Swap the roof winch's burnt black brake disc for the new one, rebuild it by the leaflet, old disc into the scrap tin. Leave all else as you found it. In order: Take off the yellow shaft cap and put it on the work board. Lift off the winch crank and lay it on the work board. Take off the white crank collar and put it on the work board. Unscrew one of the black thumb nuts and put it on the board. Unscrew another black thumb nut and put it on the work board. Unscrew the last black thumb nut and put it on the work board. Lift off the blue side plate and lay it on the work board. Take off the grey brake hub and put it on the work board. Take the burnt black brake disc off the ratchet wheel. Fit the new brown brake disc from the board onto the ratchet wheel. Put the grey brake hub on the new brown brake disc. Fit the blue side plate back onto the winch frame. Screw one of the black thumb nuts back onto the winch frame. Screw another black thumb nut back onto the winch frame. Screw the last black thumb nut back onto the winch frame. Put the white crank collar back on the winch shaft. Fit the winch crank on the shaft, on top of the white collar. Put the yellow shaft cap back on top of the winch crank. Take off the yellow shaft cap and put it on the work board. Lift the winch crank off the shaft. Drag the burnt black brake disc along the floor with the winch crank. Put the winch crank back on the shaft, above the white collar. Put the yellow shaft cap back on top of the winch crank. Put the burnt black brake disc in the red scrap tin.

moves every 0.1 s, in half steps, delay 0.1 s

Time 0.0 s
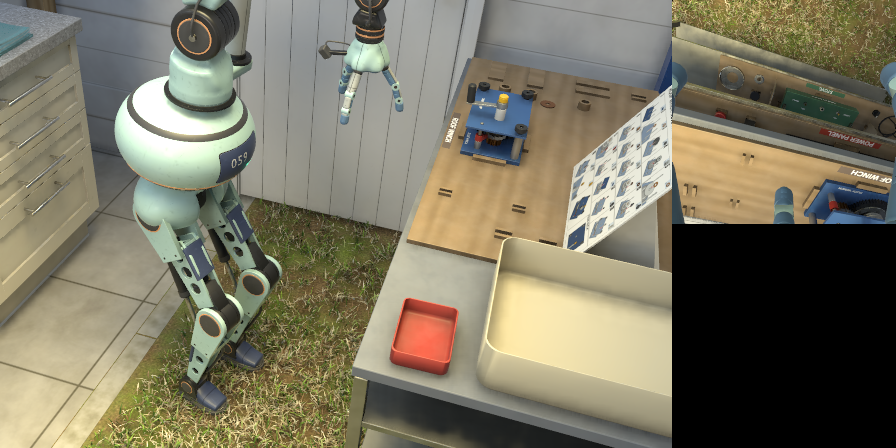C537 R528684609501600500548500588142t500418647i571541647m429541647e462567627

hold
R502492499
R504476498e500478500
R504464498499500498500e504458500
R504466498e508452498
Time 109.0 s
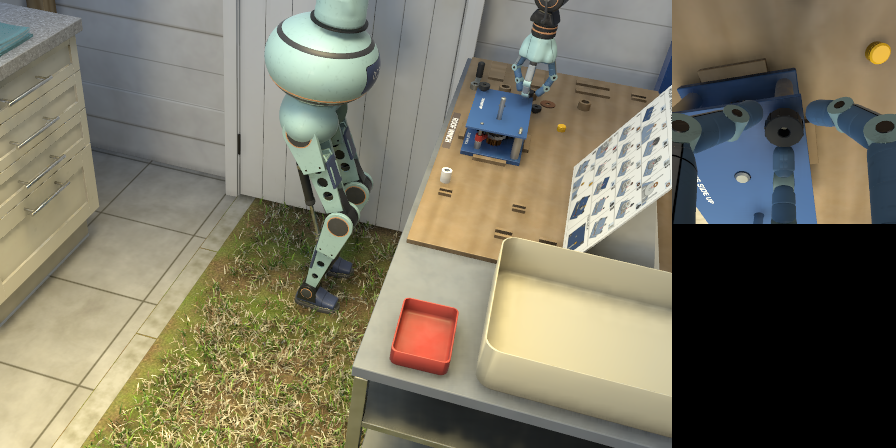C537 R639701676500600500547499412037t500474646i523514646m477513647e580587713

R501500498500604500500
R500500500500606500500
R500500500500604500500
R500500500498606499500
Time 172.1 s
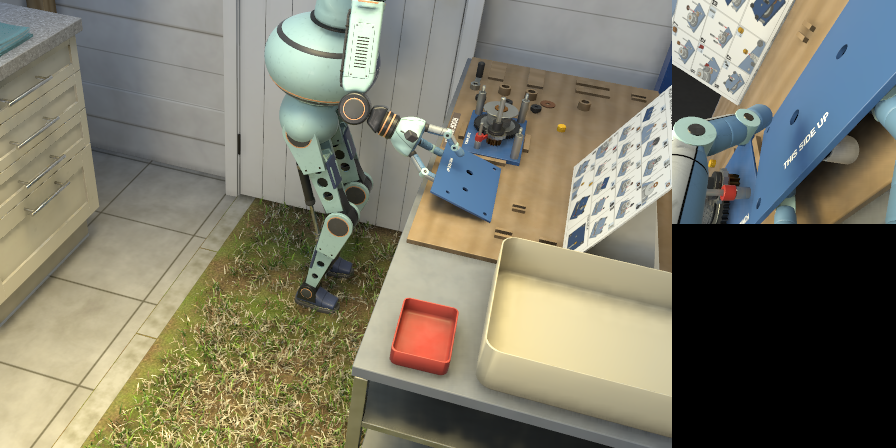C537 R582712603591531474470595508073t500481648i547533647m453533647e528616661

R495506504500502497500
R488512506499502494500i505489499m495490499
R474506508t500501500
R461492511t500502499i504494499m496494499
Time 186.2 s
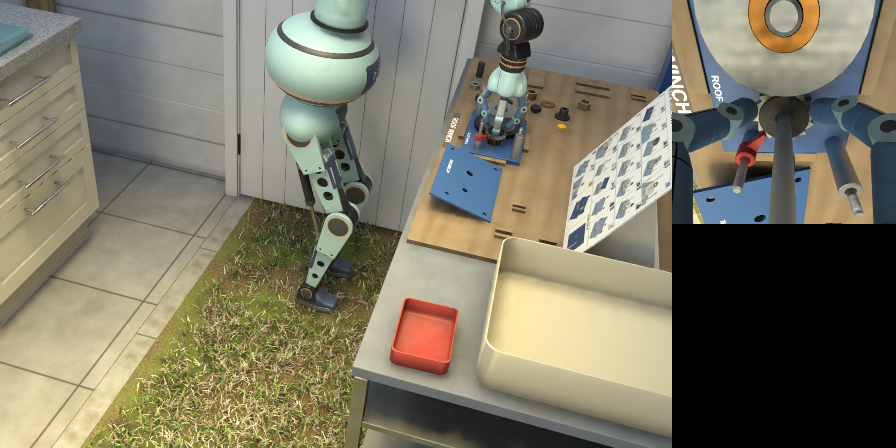C537 R615711645500600500569500428044t500470646i526515646m474515646e572592696

hold
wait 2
Rt500504500i496498500m503498500
hold
Rt500504500i496498500m503498500
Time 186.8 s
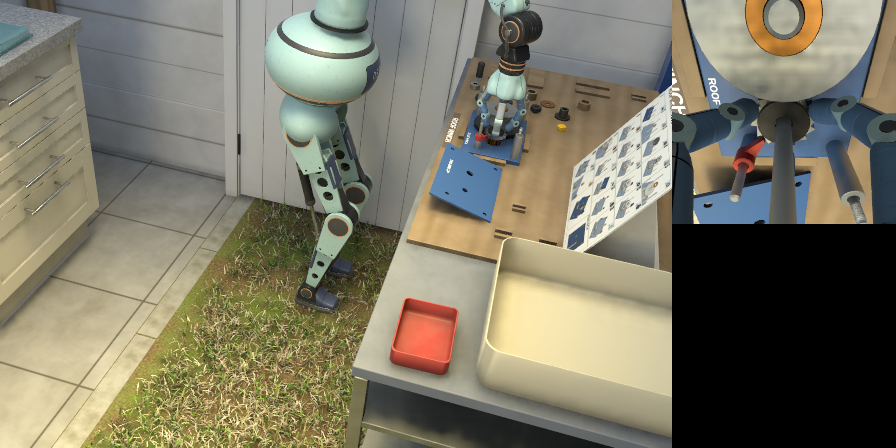C537 R615712645500600500569500428041t500471646i525514646m475514646e572593695

Rt500504500i496497500m503498500
Rt500504500i496497500m503498500
Rt500504500i496497500m503498500
Rt500504500i499500500m504498500
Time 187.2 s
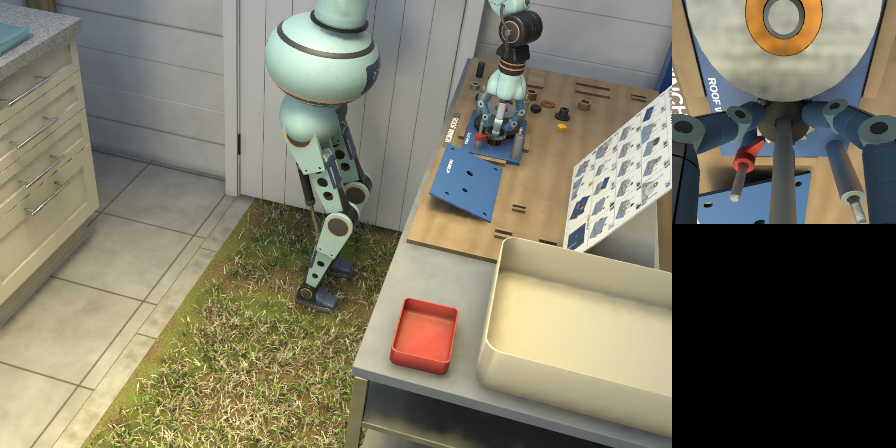C537 R615712645500600500569500428032t500476647i520512647m479512646e572593695

Rt500502499i496498498m504498499
Rt500504498i493496497m506497497
Rt500505498i491495497m507496497
Rt500505498i492495497m507496497
Rt500506498i491495496m508495497
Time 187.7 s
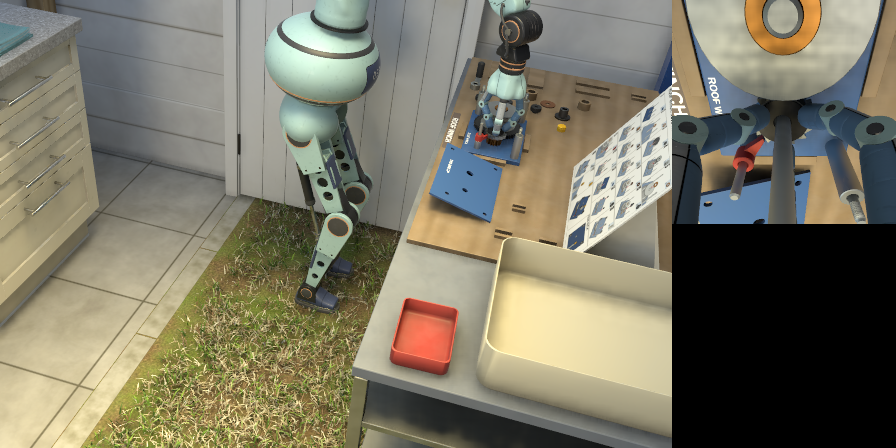C537 R615712645500600500569500428026t500479645i518510646m481511646e572593695

Ri490494496m509495496
Rt500507497i489494495m510494495
Rt500508497i488493494m512494495
R500502500t500509496i487492493m513493494
R500500500t500510496i486492493m514492494
R500486500t500511495i485491492m515492492
R500464500
R500446500
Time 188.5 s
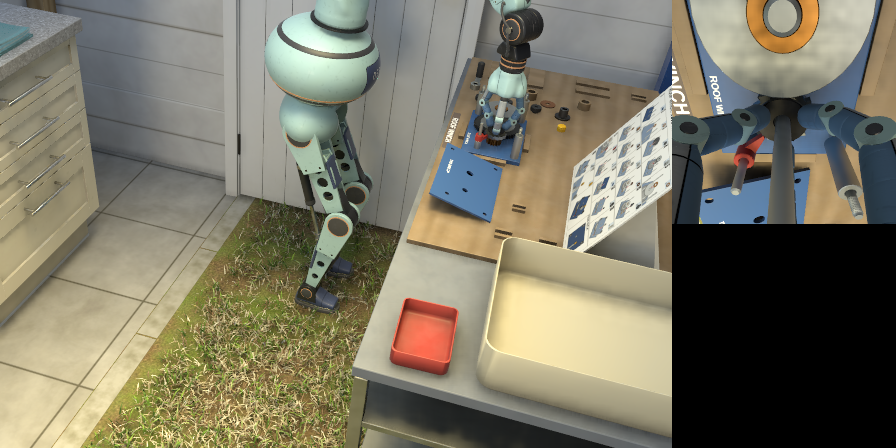C537 R616710645500600500569500428026t500480646i518510646m481511646e572592696

R500438500
R500434500
R500434500
R501436496
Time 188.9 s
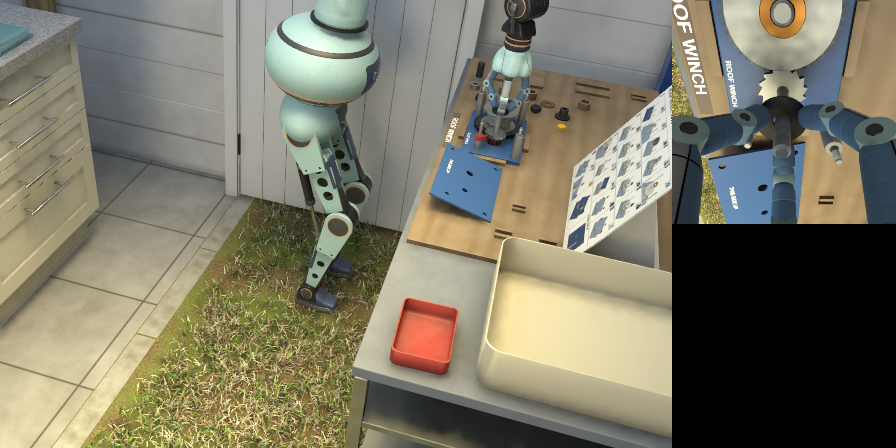C537 R616696645500600499569499428026t500480646i517511646m481510646e569586700

R503436487
R508454461
R517486419m508495496
R521520395t500504499i495497498m504498499
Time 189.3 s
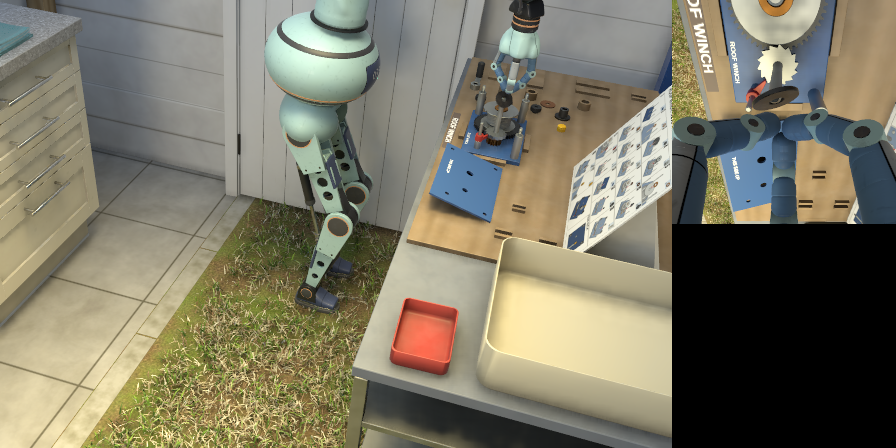C537 R617685639500600499569499428001t500489641i506503640m493503639e566583701

R522540393t500494505i506504506m493505507
R513532434t500495506i506504507m494505507
Rt500497504i504503505m496503505
R500500500498500499500t500502501i499500502m501500502
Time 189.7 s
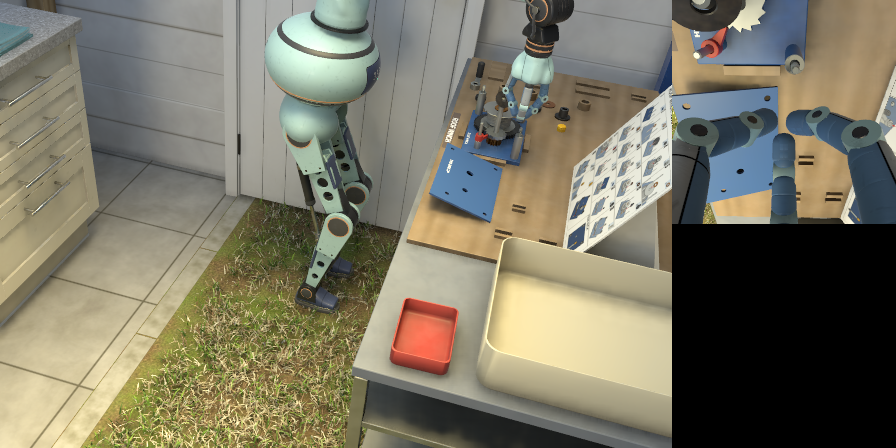C537 R620691621500600501569501428011t500485646i511506646m488507646e571599687

Rt500505500i496498500m503498500
Rt500505500i496498500m504498500
Rt500505500i496498500m504497500
Rt500505500i496498500m504498500
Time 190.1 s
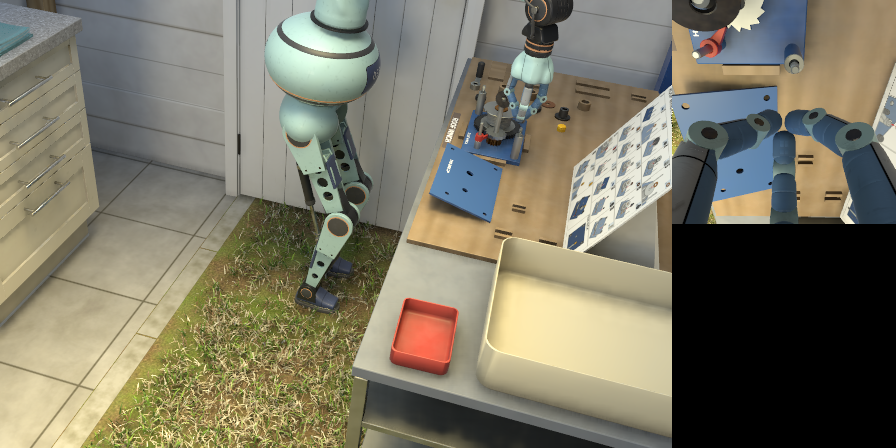C537 R620691622500600500569500428004t500490647i508504647m491506646e571599687

Rt500496500i504503500m496502500
R498496506507500501500t500482500i516509500m485509500
R496492515516500502500t500474500i523513500m478513500
R494490524526500502500t500479500i520511500m481511500
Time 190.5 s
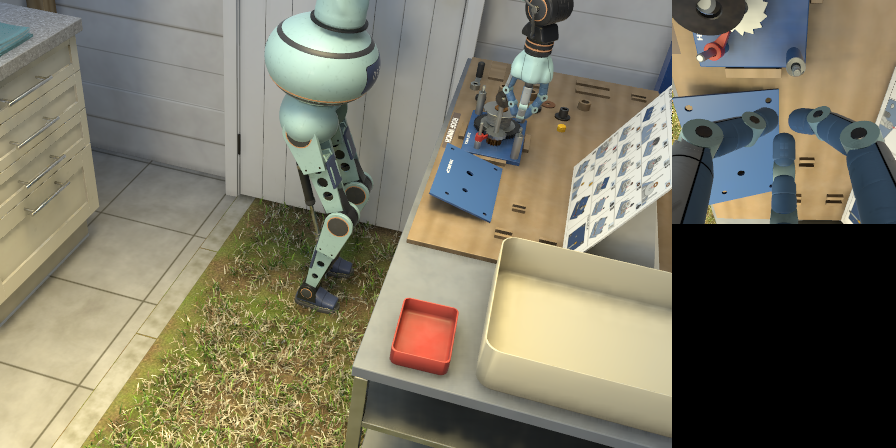C537 R620690623500600504569503428020t500481647i515509647m485509647e571600687

R492488529533500503500
R491484534536500503500
R490484535539500502500
R491486534539500502500t500499500
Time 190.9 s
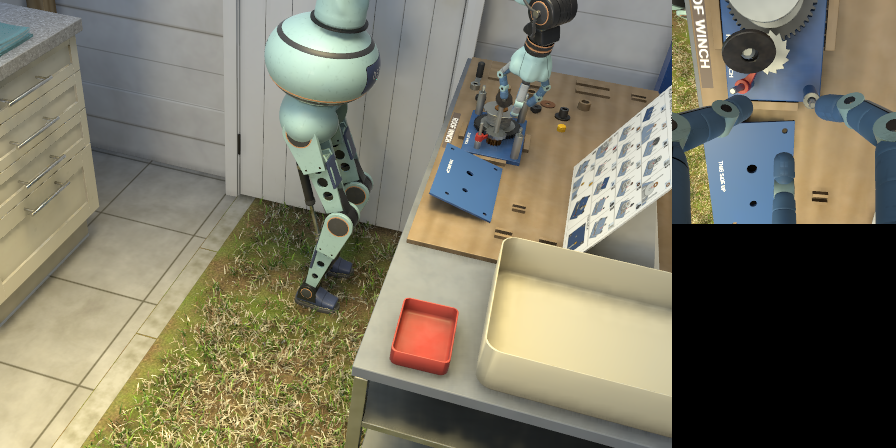C537 R618687630498596527569521431054t500465647i530517647m470518647e571605683

R491488531536500503500
R493490525529500502500
R494492518520500503500
R497496510512500501500
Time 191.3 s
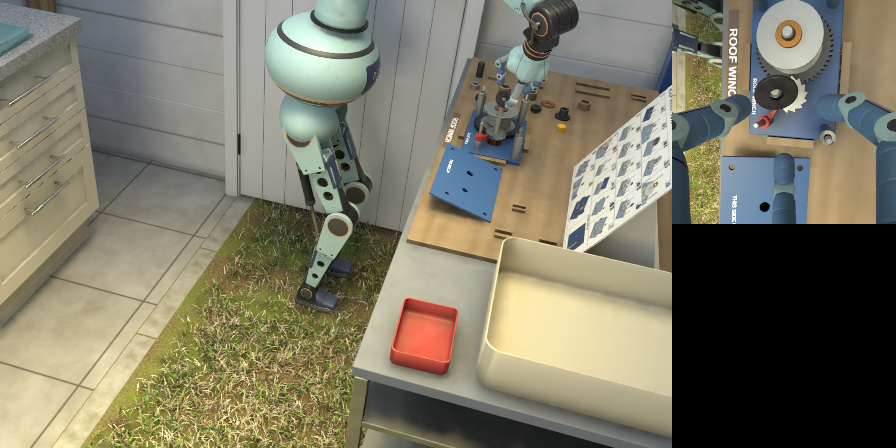C537 R617684637496587549569538438055t500465647i531517647m469518647e571614678

hold
hold
hold
hold
R499512504506500502500
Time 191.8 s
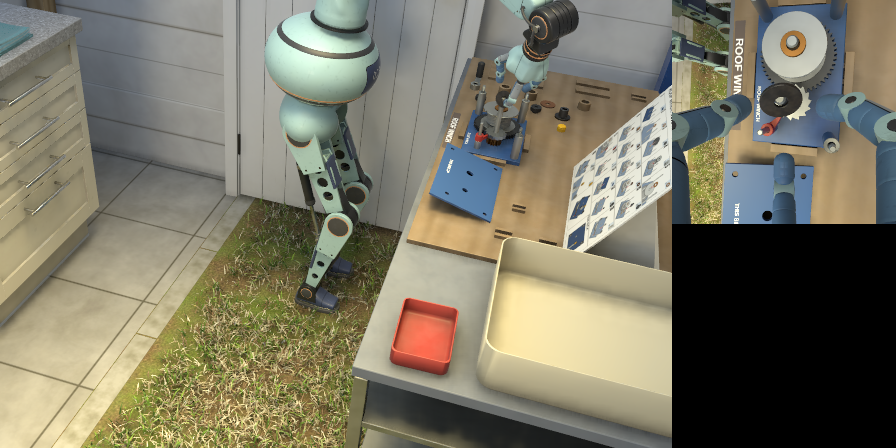C537 R616683638496586551568540439055t500465647i531517647m469518647e571616677

R500524510512500501500
R499530512514500501500
R497528513516500502500
R497524513514500501500
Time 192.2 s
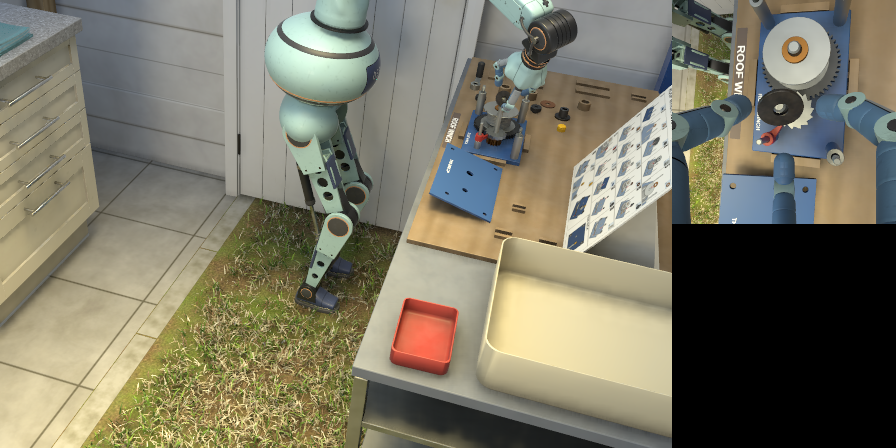C537 R616687640495582557568545442055t500464647i531518647m469518647e572621675

R499518512510500500500
R499516512507500501500
R499514512507500501500
R499508507
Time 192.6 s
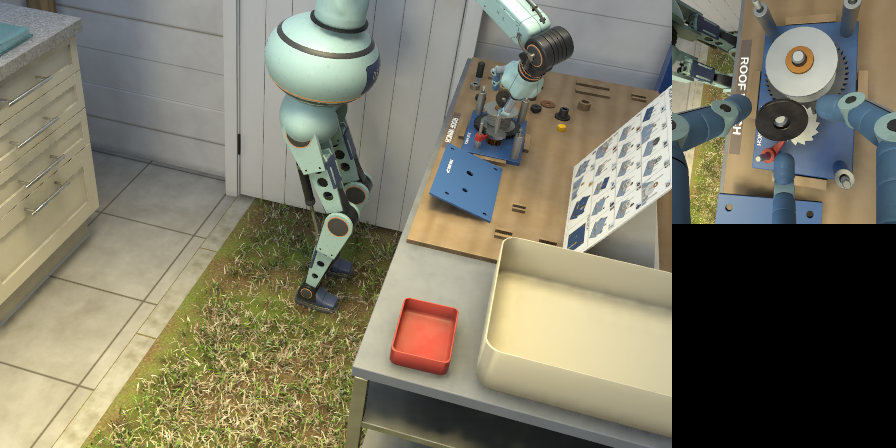C537 R616692643494577564568550446055t500465647i531518647m469518647e572626674

hold
hold
Rt500506500i495498500m504497500
hold
Rt500506500i495497500m504498500
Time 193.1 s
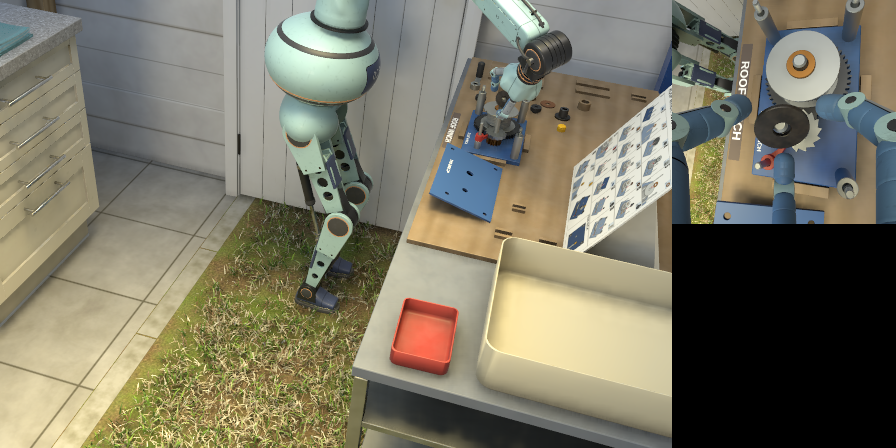C537 R616693644494576565568551447053t500466647i530517647m470517647e572627673

Rt500506500i495497500m504498500
Rt500506500i496497500m504498500
Rt500501500i495497500m504498500
Ri495497500m504498500
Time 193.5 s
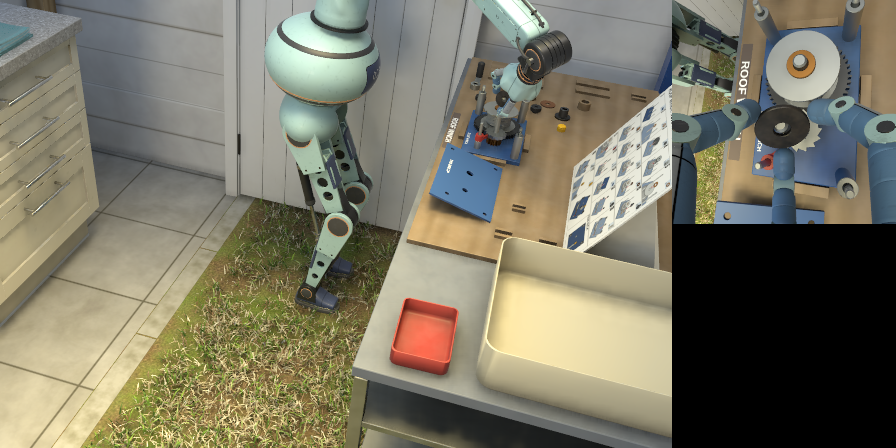C537 R616693644494576565568551447041t500472647i524514647m474515647e572626673

Ri500500499m504498500
Ri500500499m501499500
Rt500506498i494497497m504498498
Rt500508497i490494497m506496497
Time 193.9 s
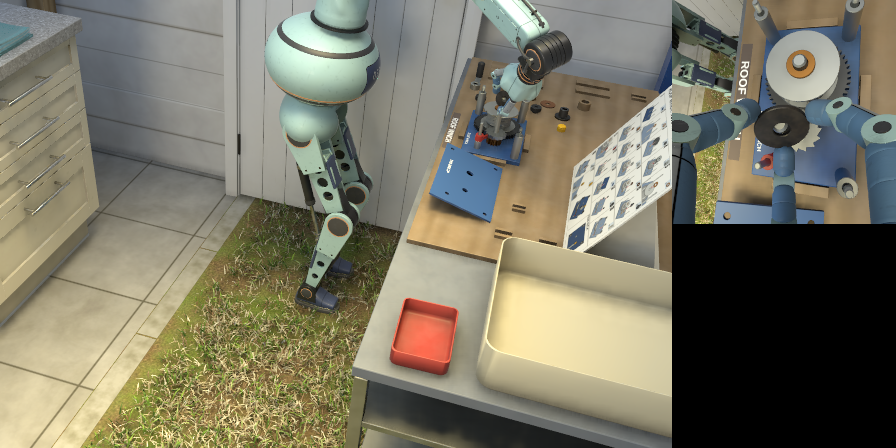C537 R616693644494576565568551447038t500472647i523513647m477513647e572627673

hold
Rm506497498
Ri493497498
Rt500501500i497499499
